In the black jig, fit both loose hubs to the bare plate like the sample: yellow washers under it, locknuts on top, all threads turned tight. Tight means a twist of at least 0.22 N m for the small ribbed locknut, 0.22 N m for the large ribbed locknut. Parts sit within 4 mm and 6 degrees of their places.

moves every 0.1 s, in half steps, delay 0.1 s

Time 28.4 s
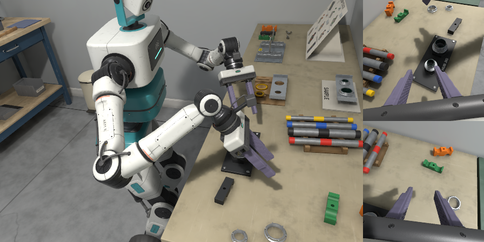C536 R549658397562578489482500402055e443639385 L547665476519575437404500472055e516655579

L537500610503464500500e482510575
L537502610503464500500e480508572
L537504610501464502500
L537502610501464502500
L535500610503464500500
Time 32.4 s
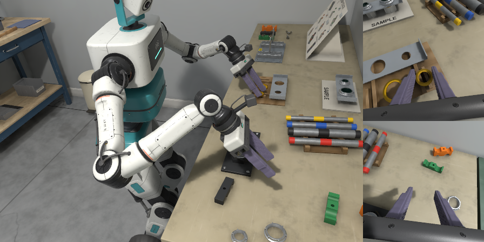C536 R549658397561578489482500402055e443639385 L575682536553577465445500416042e497661614

L499452498
L496430488500502500500
L491422472500506500500
L479442443501514502500
L467472415500522500500
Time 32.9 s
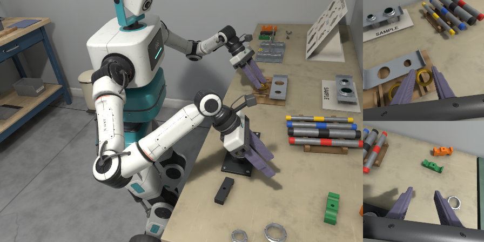C536 R549658397561578489482500402055e443639385 L573667531552577464443500418042e507656609

L464492401500524500500
L462498398500526500500
L462500398500526500500e519508437
L460500399497526500500e517508437
L460500399497524500500e517502437
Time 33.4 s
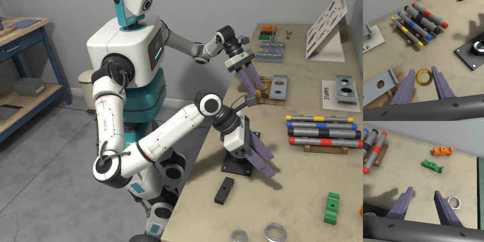C536 R549658397561578489482500402055e444639385 L563665505542578453425500433042e513656592

L460500399500524500500e517496434
L460498399500526500500e514494433
L460500402498526501500
L460500402498526501500
L461500401499526498500
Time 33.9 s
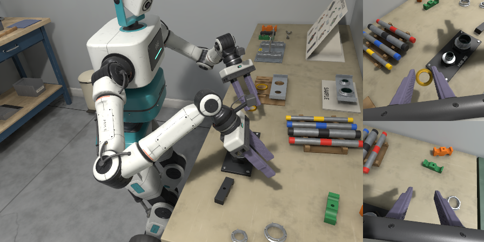C536 R549658397561578489482500402055e444639385 L552665477529578444412500453042e517654574

L461500401499524498500
L463504410500522500500
L475520441498516501500
L489534476e484518489
L496528495
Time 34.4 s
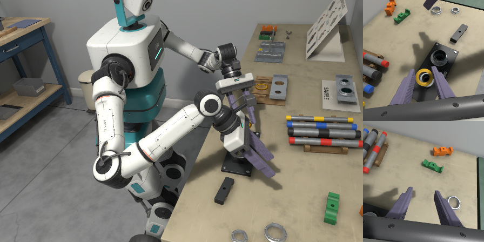C536 R549658397561578489482500402055e443639385 L543668456518578440405500470042e516653561

L500510500
hold
hold
L501506502
L501514504
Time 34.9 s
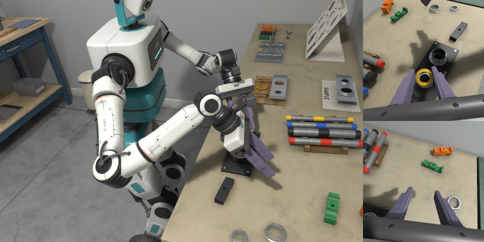C536 R549658397562578489482500402055e443639385 L543671456519577439405499470042e516654561

L500522503
L500526500
L500526500
L501522502
L500514500
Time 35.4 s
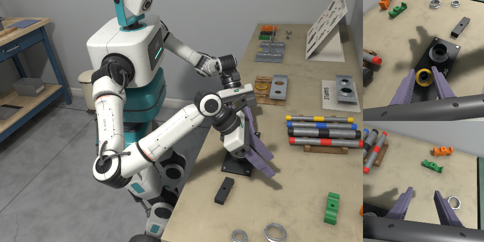C536 R549658397561578489482500402055e443639385 L543677456519577439405499470042e514657563

L500504500
hold
hold
L500502500500500500511
hold
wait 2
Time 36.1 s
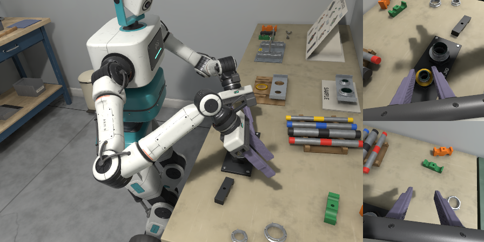C536 R549658397562578489482500402055e443639385 L543678456519577439405500470053e514657563

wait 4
L499498498
hold
hold
hold
L499480506
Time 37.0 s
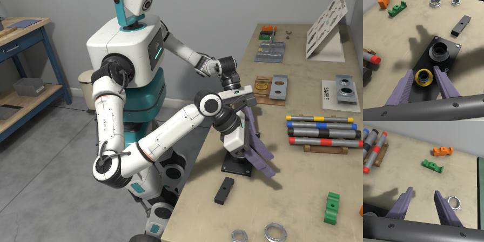C536 R549658397562578489482500402055e443639385 L543678456519577439405500470053e514657563

L498458514500500500513
L501442534500498500500
L509442557500494500500
L520462578500490500500e508498549
L527486590500488500500e499510564
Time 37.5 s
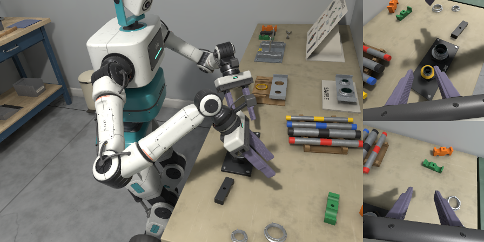C536 R549658397562578489482500402055e443639385 L545665468522577440406500466065e517654570

L530500598500486500500e491514573
L532502600501486502500
L530502598501486502500
L530502598500486500500
L530500598502486499500
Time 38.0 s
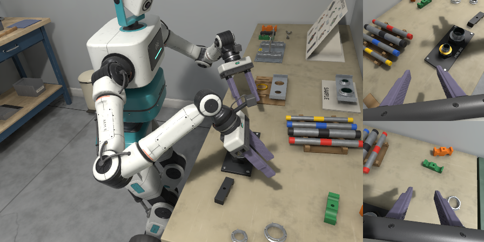C536 R549658397562578489482500402055e443639385 L553665495529577443411500454066e513656591

L532500600502486499500
L530500598500486500500e470500569
L530500598500486500500
L532500600501486502500
L532500600500484500500
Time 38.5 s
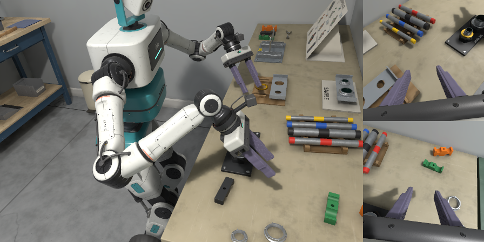C536 R549658397562578489482500402055e443639385 L562665522537577447418500443066e505655611

L532502600500484500500
L530500598500486500500
L532500600502486499500
L530502598502486499500e463484547
L532506594500486500500e464488538
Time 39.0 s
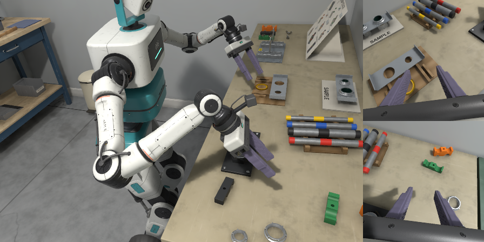C536 R549658397562578489482500402055e443639385 L570665549544576453427500432066e494651627

L532514584500486500500
L527528545
L519536508
L511526494
hold
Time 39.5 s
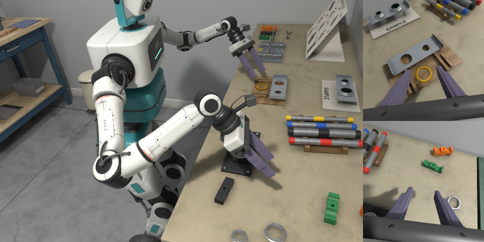C536 R549658397561578489482500402055e444639385 L576671559547576456431500428066e490651631

hold
hold
L500502500500504500500
L502504499500512500500
L505518496500514500500
L510532490500512500500
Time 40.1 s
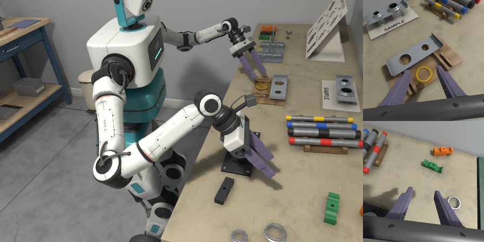C536 R549658397562578489482500402055e444639385 L577672559544576453427500431066e490651630

L511538489
L511532489500502500500
L508526491
L507520492
L505518494
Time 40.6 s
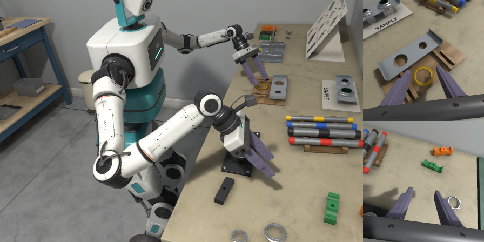C536 R549658397561578489482500402055e444639385 L579681556542576451424500435066e491654627

L505518494
L505518494
L504516495
L503508498
hold
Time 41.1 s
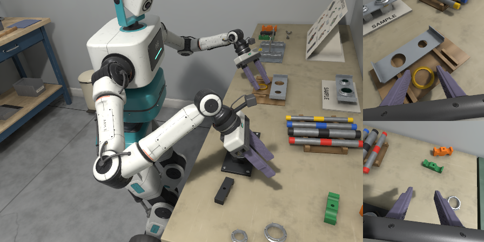C536 R549658397561578489482500402055e444639385 L580685555542576451424500435066e491656626

hold
L500500500500500500460
L500500500500500500460
L500500500500500500460
hold
L500500500500500500490
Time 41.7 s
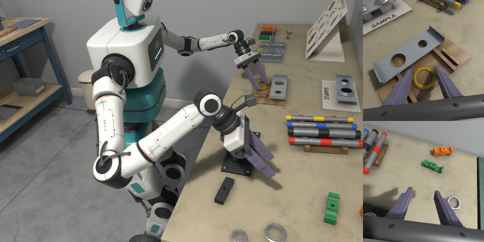C536 R549658397562578489482500402055e444639385 L581685555542576451424500435057e491656626

L500500500500500500490
L500500500500500500490
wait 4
L500484500
L500462500
L500438500
L500422500
L500414500
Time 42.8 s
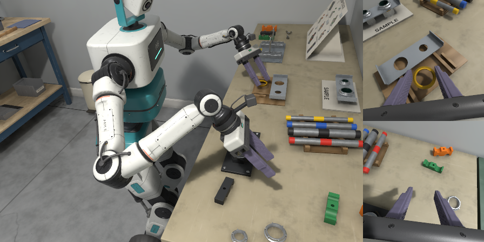C536 R549658397561578489482500402055e444639385 L580676555542576451424500435057e495651626

L500416500
L500434500e527480492
L499454498e518488491
L499478498
hold
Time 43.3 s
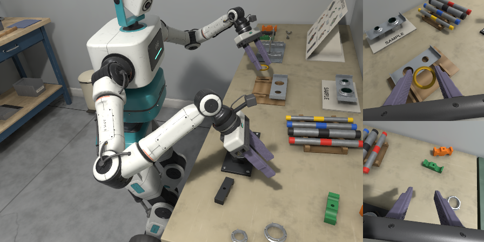C536 R549658397561578489482500402055e443639385 L580658555542576451424500435057e501646625

L500500500
hold
B501500499
B506500490
B515500474
R500502497 B525499457
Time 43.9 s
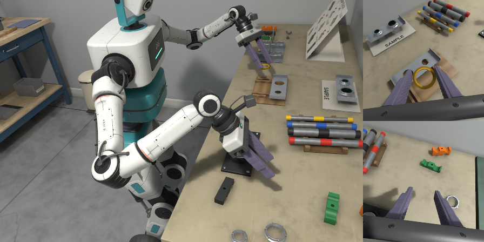C536 R548658393561578487478500402055e442639384 L584657549541576450422500437057e507646622

L504502495 B533498444
R500502497 B537498438
B536498438
B532498445
B524499458
